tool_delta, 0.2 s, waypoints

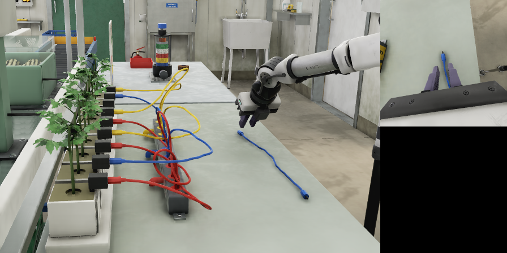R 172 379 1308, -19 77 61, 95 -1 31, 22. Base. Camera 432, 0 29 96, 100 -2 0

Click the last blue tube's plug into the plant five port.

R496500514497500503500 B500500500
